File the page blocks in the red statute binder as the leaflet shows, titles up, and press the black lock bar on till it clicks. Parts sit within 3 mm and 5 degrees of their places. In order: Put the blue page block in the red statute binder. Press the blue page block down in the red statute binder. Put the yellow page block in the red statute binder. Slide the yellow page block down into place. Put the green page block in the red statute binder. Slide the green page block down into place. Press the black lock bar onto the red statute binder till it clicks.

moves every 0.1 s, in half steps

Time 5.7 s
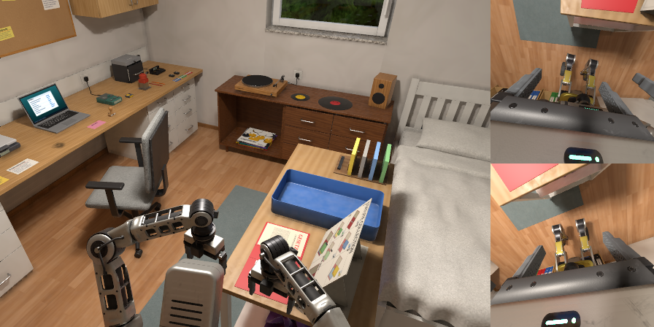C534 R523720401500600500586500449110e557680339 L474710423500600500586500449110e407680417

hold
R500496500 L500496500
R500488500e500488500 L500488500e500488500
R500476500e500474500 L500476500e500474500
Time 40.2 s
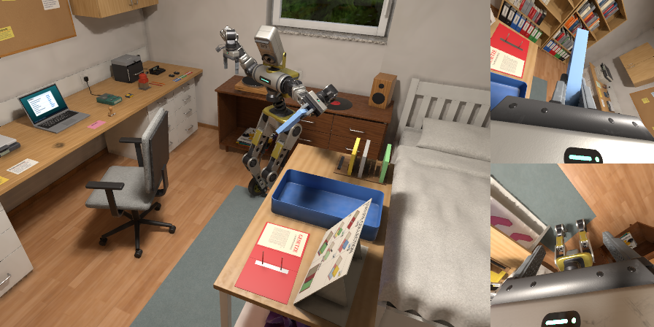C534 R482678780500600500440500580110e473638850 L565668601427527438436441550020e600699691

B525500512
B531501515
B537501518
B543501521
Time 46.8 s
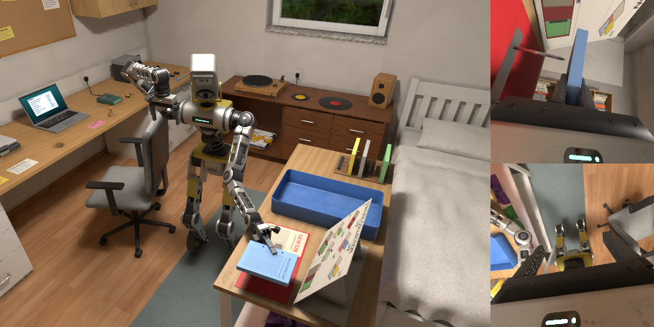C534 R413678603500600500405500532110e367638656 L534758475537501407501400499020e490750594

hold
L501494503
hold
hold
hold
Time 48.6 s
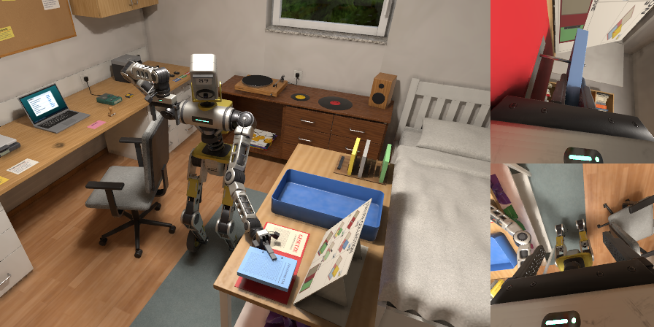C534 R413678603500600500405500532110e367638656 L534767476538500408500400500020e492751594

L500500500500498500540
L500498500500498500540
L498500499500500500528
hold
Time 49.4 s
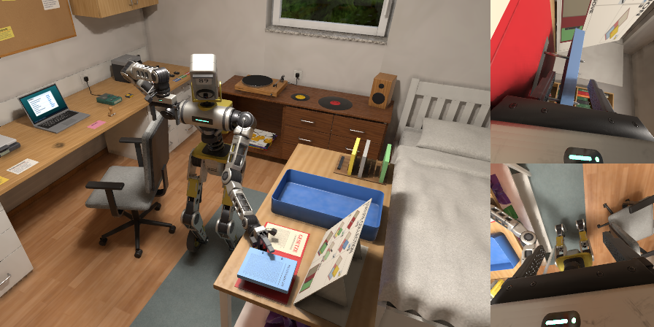C534 R413678603500600500405500532110e367638656 L531767483539500408500400500062e488754599

L475496559
L477490554
L484478541
L491464520
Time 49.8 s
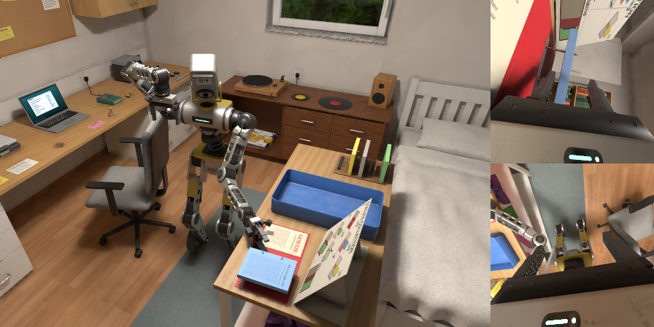C534 R413678603500600500405500532110e367638656 L527763493539500408500400500062e481760611

L498452506
L501446498
L503452492
L509464480
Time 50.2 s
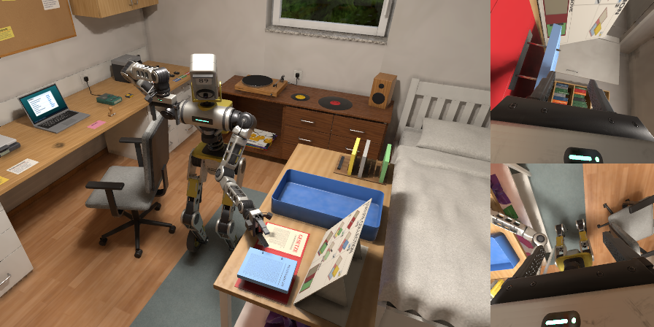C534 R413678603500600500405500532110e367638656 L527753492539500408500400500062e479758610

L515478469
L517492463
L514506465
L510520476
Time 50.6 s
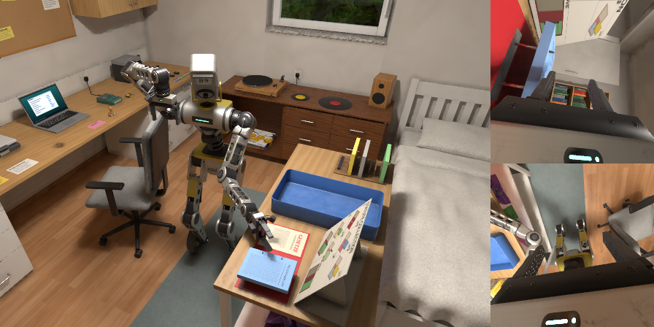C534 R413678603500600500405500532110e367638656 L530752485539500408500400500062e482755603

L504530489
L501536496
L501538498
L500540500
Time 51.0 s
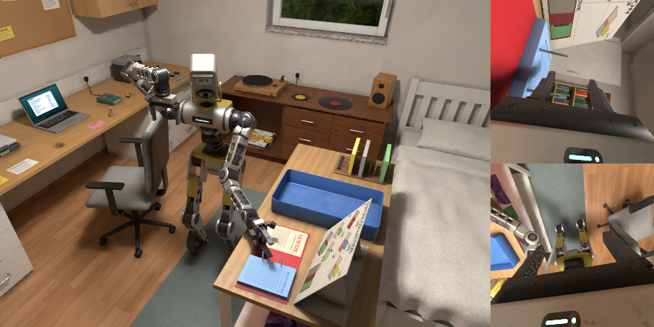C534 R413678603500600500405500532110e367638656 L531760484539500408500400500062e484755602

L500536500
L500534500
L500528500
L499516502
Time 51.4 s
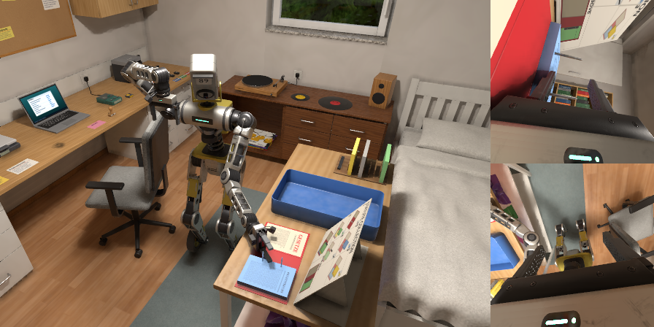C534 R413678603500600500405500532110e367638656 L531767484539500408500400500062e486756602

hold
L500502500
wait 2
L493486514500500500482
L487468531
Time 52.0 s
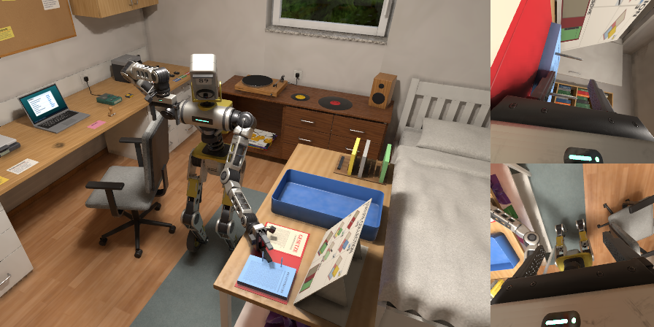C534 R413678603500600500405500532110e367638656 L530766485539500408500400500061e485756603

L486450548501504496500
L489442562505506491500e501540566
L500442574510510484500e538554579
L510444582512516479500e579556584
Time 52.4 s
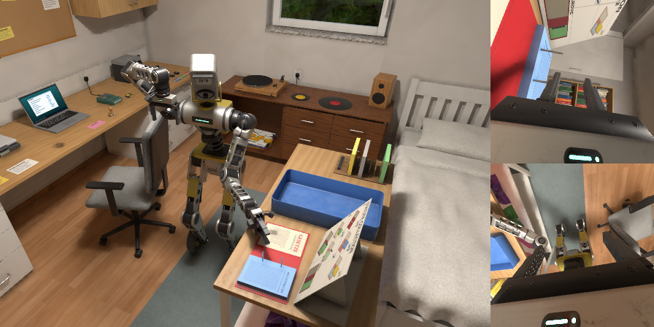C534 R413678603500600500405500532110e367638656 L529754498535501406493400496044e486765617

L519446585512518477500
L526448583512518477500
L535452582512516479500
L542454580510516478500
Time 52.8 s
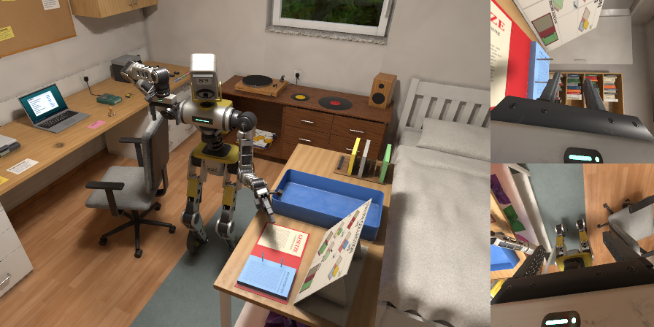C534 R413678603500600500405500532110e367638656 L534743517523506403476404489044e508772633

L550454576510516478500
L557454573512516479500
L565458569512516479500e643450570
L568462566512516479500
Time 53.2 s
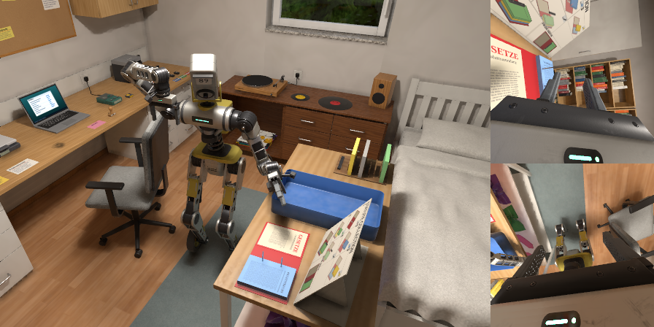C534 R413678603500600500405500532110e367638656 L546734533512511401460410485044e538767648

L574464562512516477500
L578466555513518475500
L576474543512518477500
L571480533512516479500
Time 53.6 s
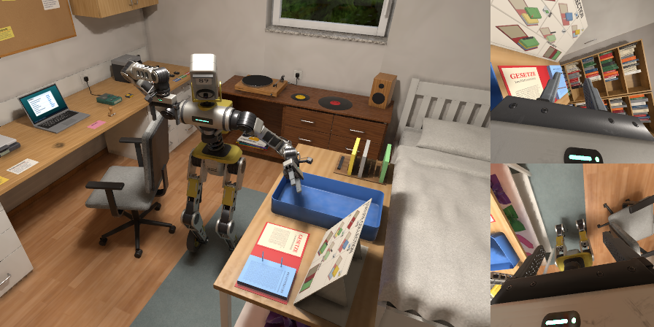C534 R413678603500600500405500532110e367638656 L563727545502519402442420483044e561746665

L560486523507510486500e532444530
L544490513e504490508
L523496506e496506499
L508500503500500500500e498504499
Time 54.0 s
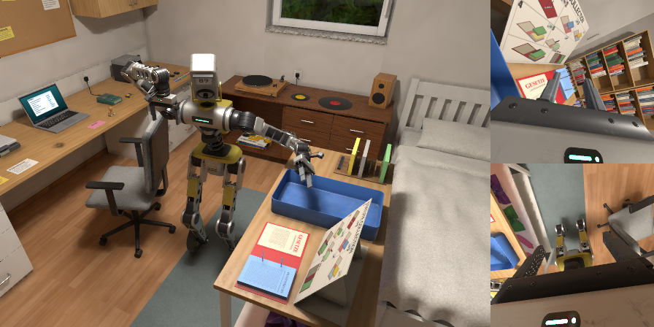C534 R413678603500600500405500532110e367638656 L572725548499522402436425484044e565739669

hold
L500500500
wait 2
L500502500
L500504500
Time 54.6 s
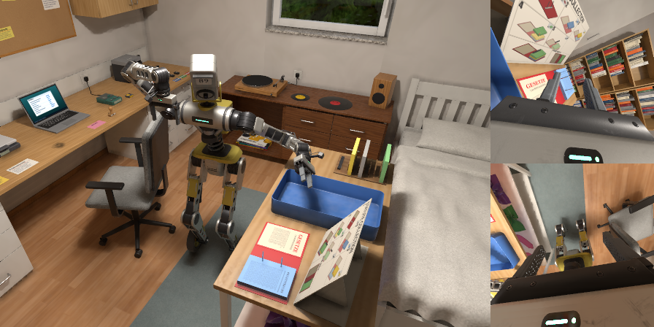C534 R413678603500600500405500532110e367638656 L572725548499522403436425484044e565739669

hold
hold
hold
B498500499
B491500498
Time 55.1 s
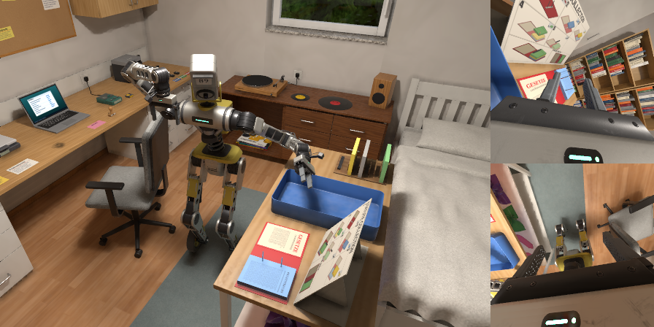C534 R413678603500600500405500532110e367638656 L572725548498522403436425484044e565739669

B482500496
L501498503500500500500 B473500493
B465500490
B458501488
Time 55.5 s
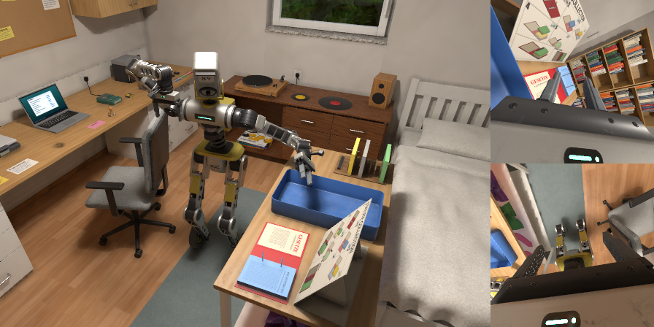C534 R415678614500600500406500534110e370638668 L573725556497523403436425485044e569739677

B451501487
B444501485
B439501484
B435501483
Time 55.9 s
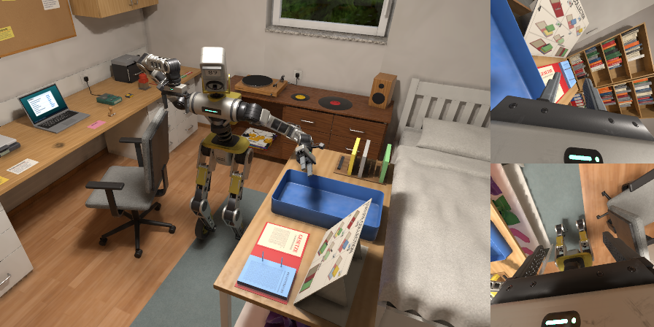C534 R421678639500600500408500538110e378638694 L576725574492522403435425488044e577739694

B433501482
B431501481
B431501481
B432501482
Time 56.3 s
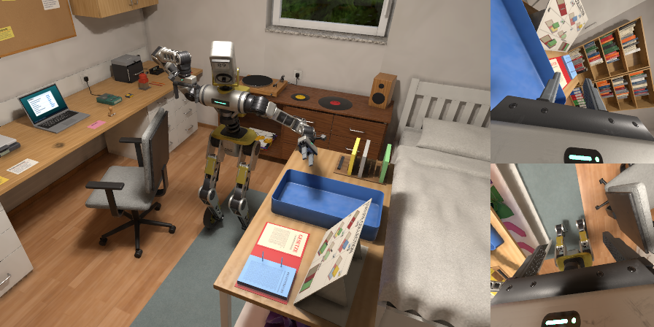C534 R429678669500600500410500543110e389638727 L581725595487522403434425492044e588739716

B434501482
B437501483
B442501484
B447501486
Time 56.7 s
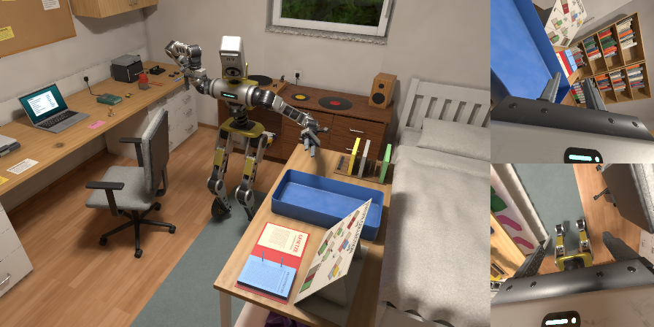C534 R439678697500600500412500548110e402638757 L586725615482522404434425495044e600739735

B454501488
B461500490
B469500491
B477500493
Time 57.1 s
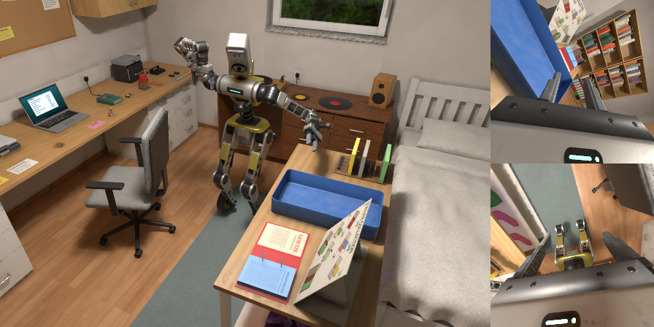C534 R445678714500600500414500551110e411638775 L590725628479522405434425497044e607739747

B486500496
hold
hold
L501500498 B500500500
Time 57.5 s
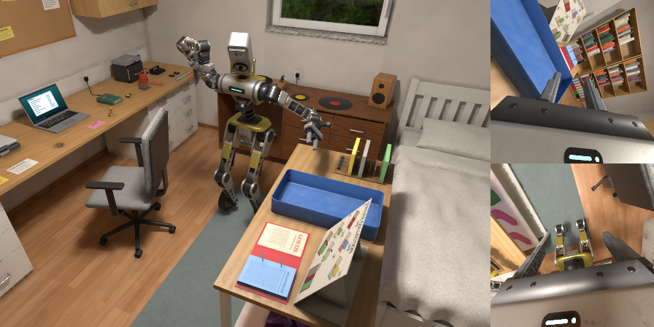C534 R447678717500600500414500552110e412638779 L591725630478522405434425498044e609739749

L511498506502504494500e502496501
L521496514505508487500e505492504
L534494518507512481500e502498501
L545490522508516475500e498506493
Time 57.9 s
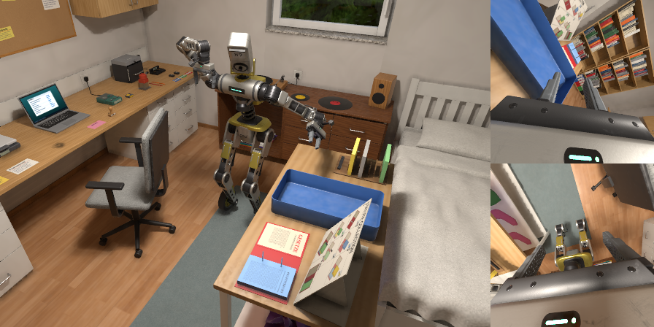C534 R447678717500600500414500552110e412639779 L595724632475527407428431499044e610738750

L561488532507518473500e502496494
L572488537508520471500
L583488541509520469500e511482491
L591490544510520472500e509488480
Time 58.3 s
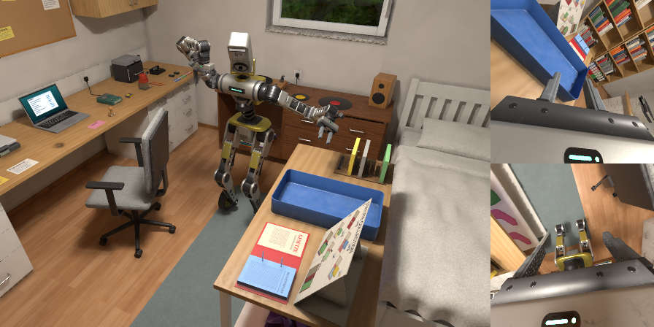C534 R447678717500600500414500552110e412638779 L610721640469539413415448507044e611736748

L592494545510518472500e514482479
L593498543508518471500e514480473
L595504543510518472500e515474474
L597510544510516472500e516470472
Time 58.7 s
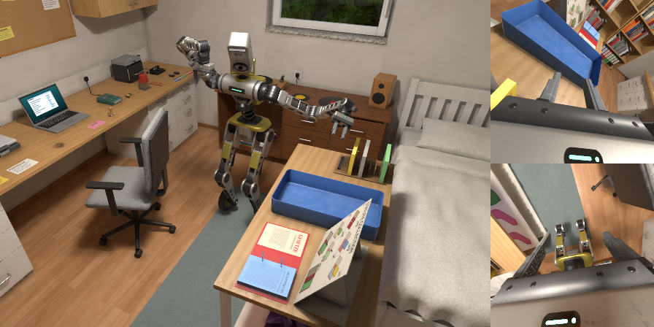C534 R447678717500600500414500552110e412638779 L631721650466550421408466518044e614732743

L596516542510516472500e517466470
L592522540510518470500
L582532537510518470500
L574540532510518470500e511464481
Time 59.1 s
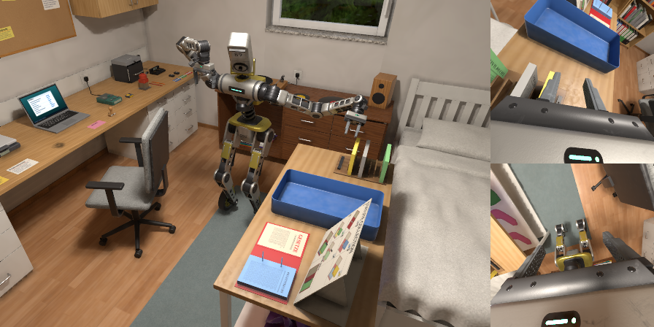C534 R447678717500600500414500552110e412638779 L650725659467562429406484530044e617723738

L561550525510516470500e505480479
L547556518509514474500
L528552510506508483500
L513542505503502491500
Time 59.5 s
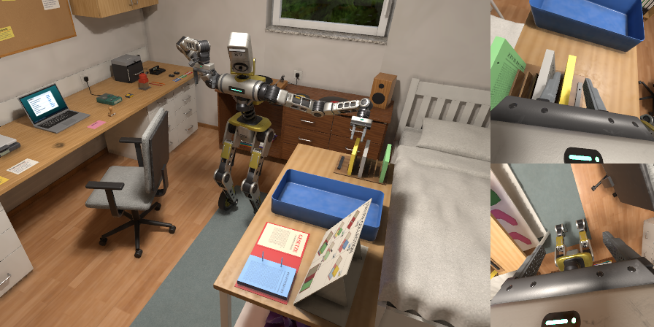C534 R447678717500600500414500552110e412638779 L660736663471571436408499540044e618720735

L506526502501500496500
hold
L500502500
hold
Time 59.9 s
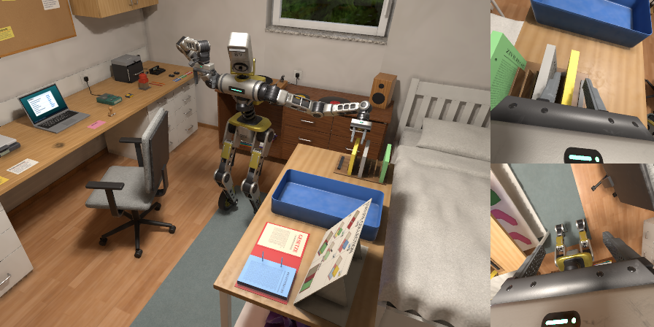C534 R447678717500600500414500552110e412638779 L661739663472572436408500540044e618722735

L500504500
L502518501
L501536503
L501550503
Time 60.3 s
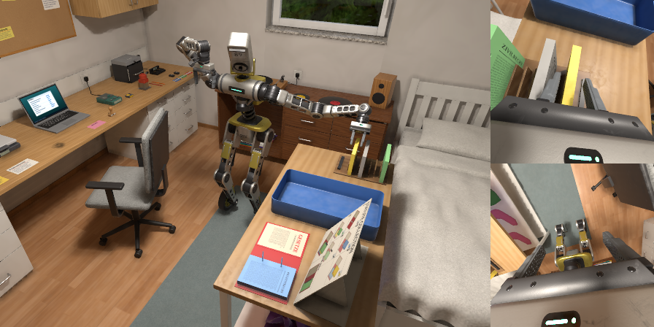C534 R447678717500600500414500552110e412638779 L661745663472572436408500540044e617723735

L500554500
L500548500
L502538501
L502520501
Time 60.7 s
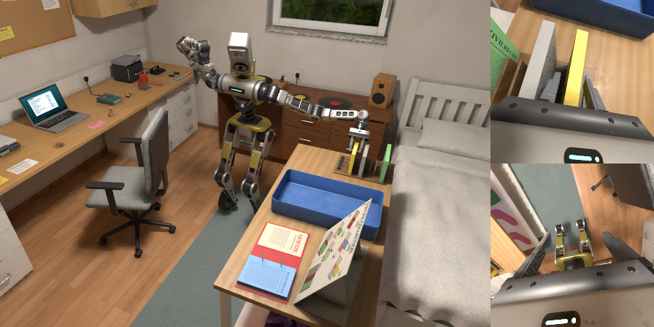C534 R447678717500600500414500552110e412638779 L661754663472572436408500540044e616728736

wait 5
L500498500
hold
hold
hold
L500500500500500500460
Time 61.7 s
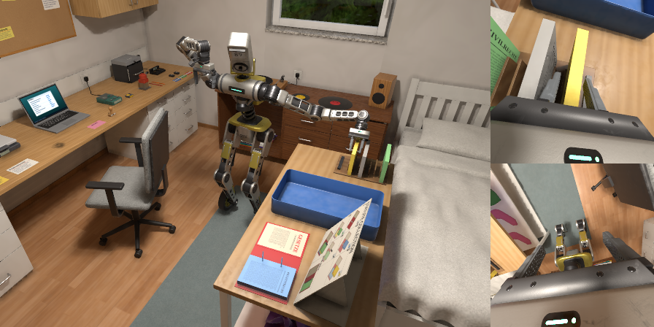C534 R447678717500600500414500552110e412638779 L661754663472572436408500540044e616728735

L500500500500500500460
L500500500500500500460
hold
L500488500
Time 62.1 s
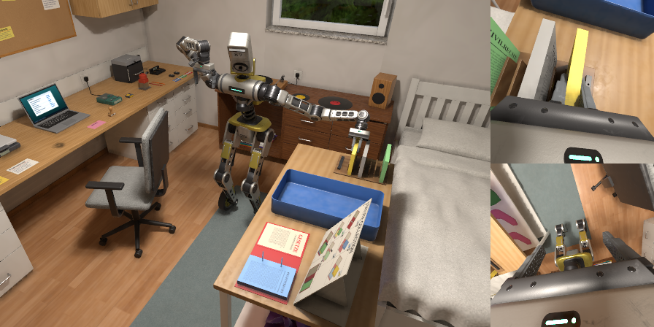C534 R447678717500600500414500552110e412638779 L661754663472572436408500540020e616728735

L500466500
L499436497
L498412499
L490406499498496506500
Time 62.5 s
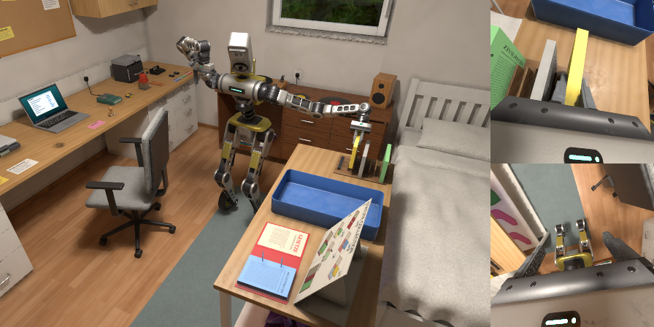C534 R447678717500600500414500552110e412638779 L661740663472572436408499539020e617723735

L474414491494488517500
L455430484491484526500
L437444480490482530500
L425456478490480530500
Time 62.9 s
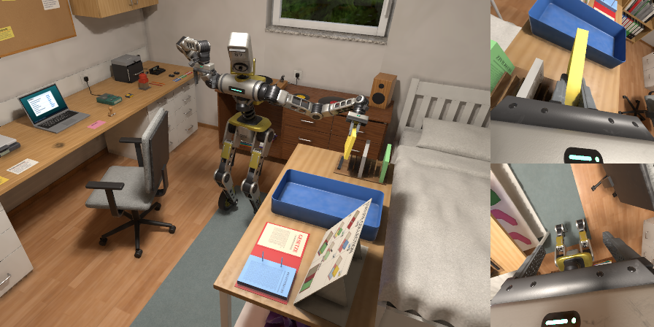C534 R447678717500600500414500552110e412638779 L650726660468562428405483528020e617725736

L412464474490480530500e479552518
L404472471490482530500
L398478471490482528500
L396482470490482528500
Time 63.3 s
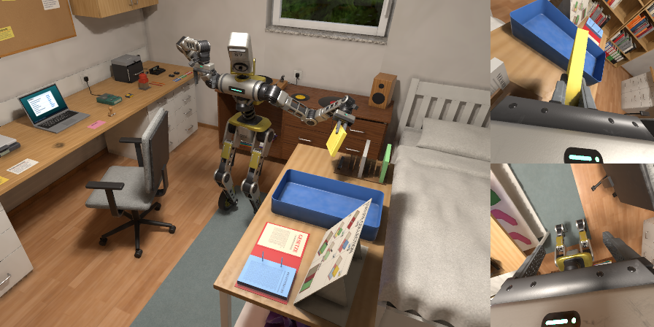C534 R447678717500600500414500552110e413638779 L629720654468550419408465515020e611737740

L396488470490484528500
L397492473490484530500
L397494473490482530500
L405496474490482530500
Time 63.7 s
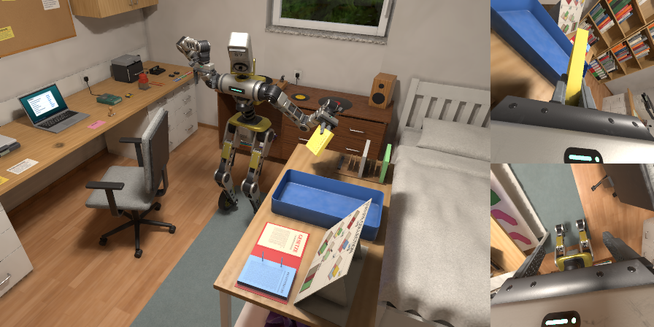C534 R447678717500600500414500552110e413638779 L607719648470537412416446505020e602749741

L417500478492484529500
L432500483492488523500
L445500487495492513500
L463500491
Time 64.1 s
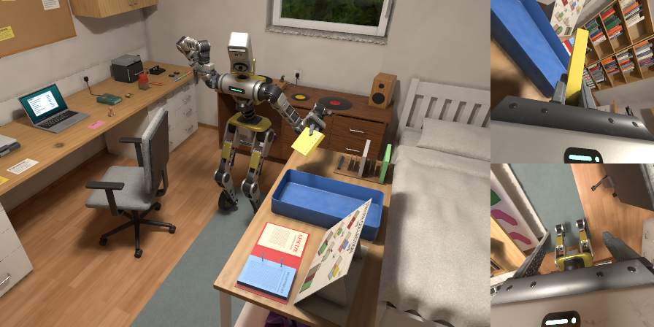C534 R447678717500600500414500552110e412638779 L593719645474530408424435500020e595756742

hold
L498498499497500501500
hold
hold
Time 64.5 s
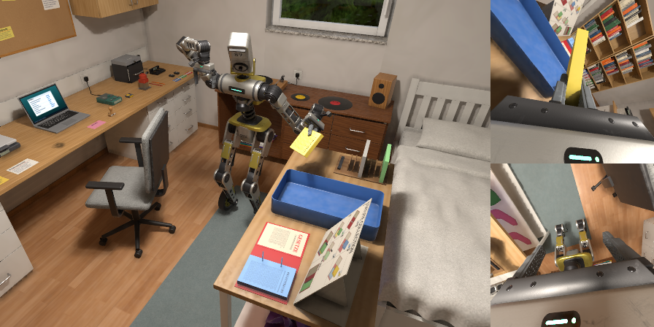C534 R447678717500600500414500552110e412638779 L592719644474530408424435501020e595756742

B502500500
B508500502
B517500504
L498500499499500502500 B527500507
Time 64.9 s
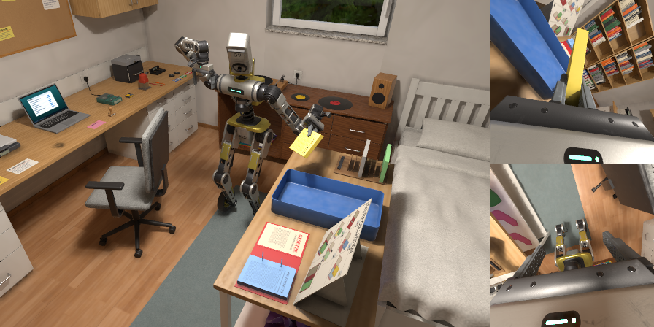C534 R445678713500600500414500551110e411638775 L591719641474530408424435500020e593756739

B536500509
B543501511
B549501512
L499498497 B555501513
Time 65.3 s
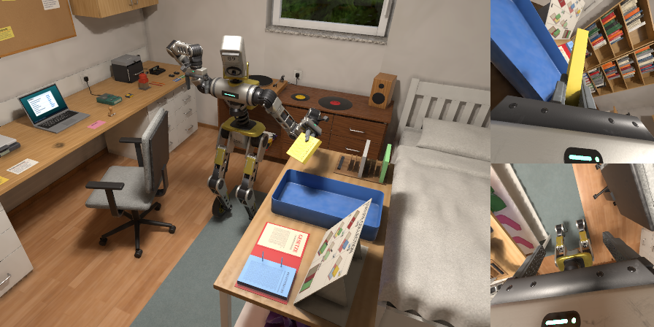C534 R438678694500600500412500548110e402638757 L586719627477529407424435498020e585757727

B561500515
B565501516
B567501516
B569501517
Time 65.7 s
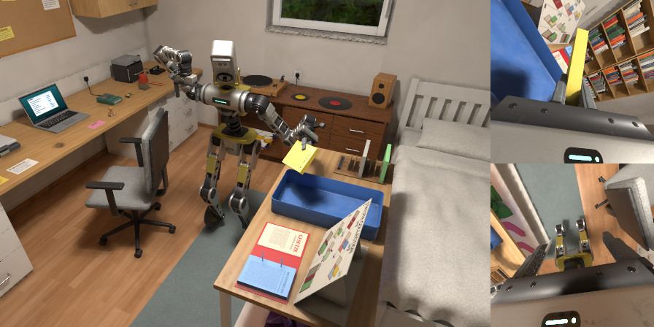C534 R427678665500600500410500544110e389638728 L578719606482530406424435494020e574756706

B569501517
B568501517
B566501516
B563501515
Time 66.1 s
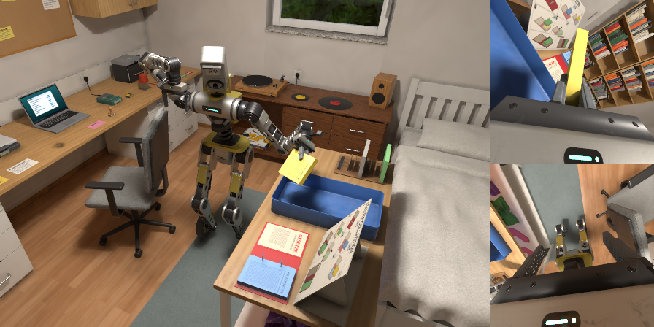C534 R418678636500600500408500539110e377638696 L572719584487530405425435490020e562756684

B558501514
B553501513
B547500512
B539500510
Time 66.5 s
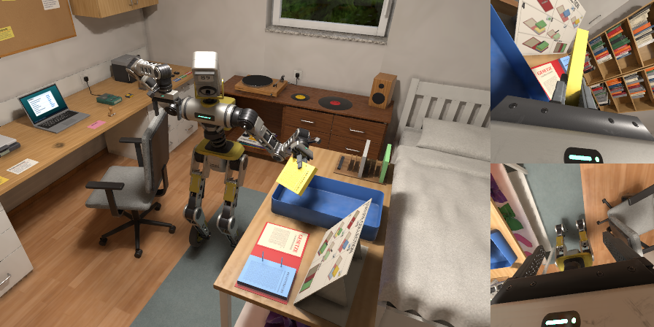C534 R413678613500600500406500535110e369638670 L569720567490530405425435487020e554756665

B531500508
B522500505
B514500503
hold
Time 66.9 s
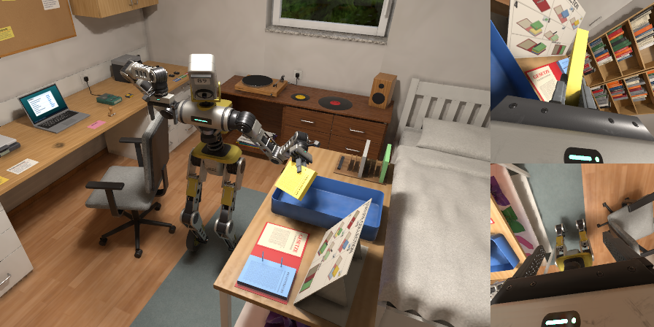C534 R411678604500600500406500534110e365638658 L567719560492530405425435486020e551757657

hold
hold
hold
hold
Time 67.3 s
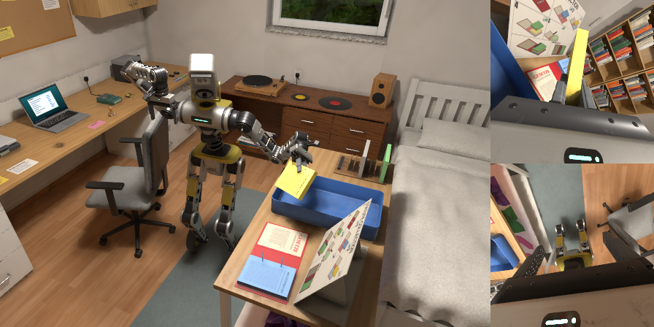C534 R411678605500600500406500534110e365638659 L567719561492530405425435486020e551756657

L488508485497498503500
L477516469495496507500
L466522450493490514500
L461526440488486521500
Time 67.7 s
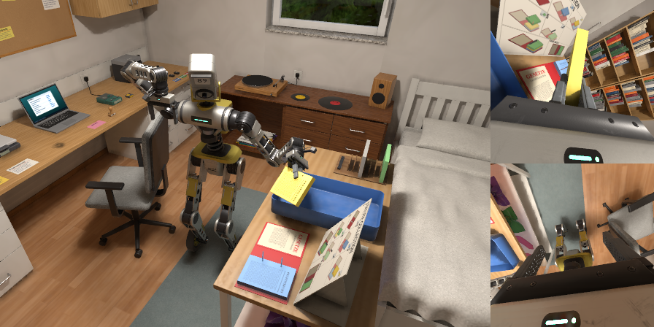C534 R411678604500600500406500534110e365638658 L562724552495526403431429484020e548759655

L457528428485484525500
L455528421487484525500
L455528415487484525500
L458526414488484523500
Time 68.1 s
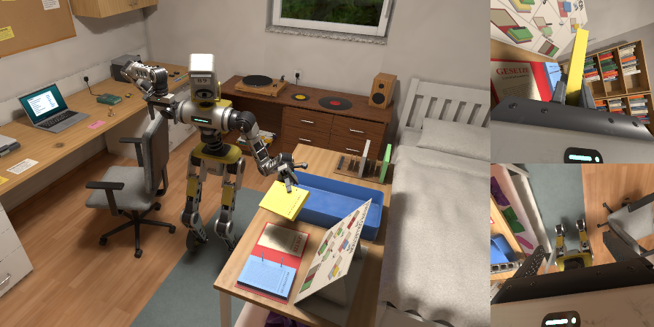C534 R411678604500600500406500534110e365638658 L553730535504516401447417484020e535767643

L459524412488484523500
L461522410488486523500
L462520409488486521500
L464520407488486521500
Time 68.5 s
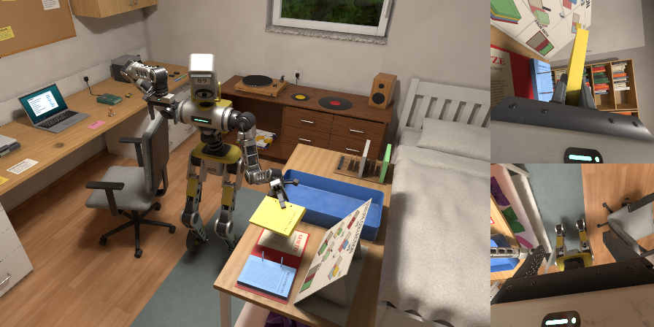C534 R411678604500600500406500534110e365638658 L545736515514510402463408486020e516770627

L466520408486486521500
L469522407486486523500
L473524408488486523500
L474526409488484523500
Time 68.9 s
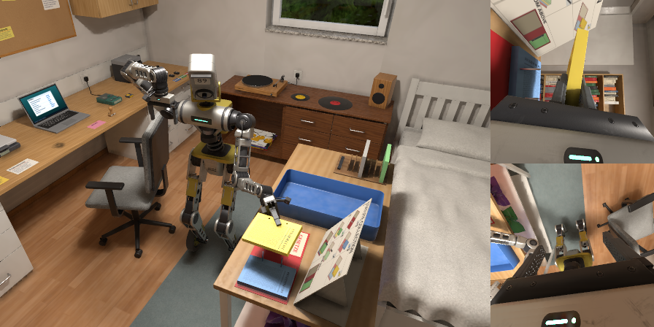C534 R411678604500600500406500534110e365638658 L539741495525504403479403491020e499765611

L478532412487482525500
L478538416485482526500
L484546431488486523500
L488554449489490519500
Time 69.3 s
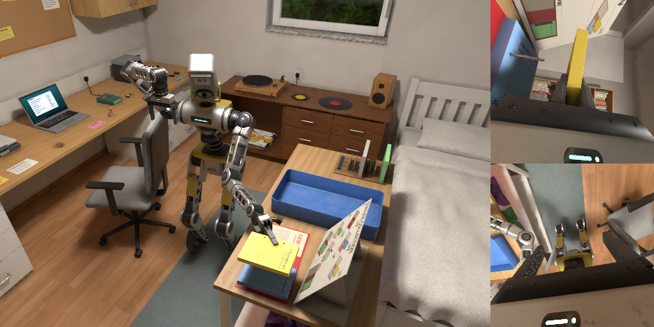C534 R411678604500600500406500534110e365638658 L535751478536501407497400498020e487753597

L495552471494494513500
L498542489
L499522497
hold
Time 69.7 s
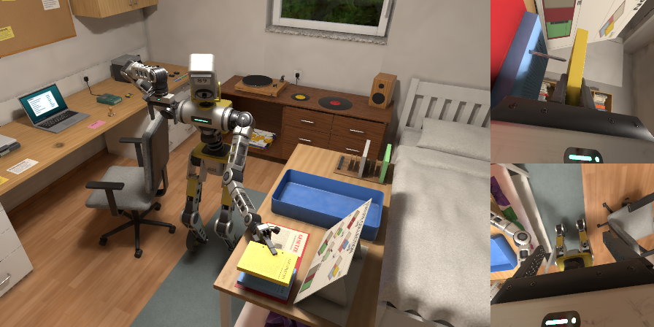C534 R411678604500600500406500534110e365638658 L534758475538501407501400500020e490751594

hold
hold
L499502504
L500506506498498499500
L498510506
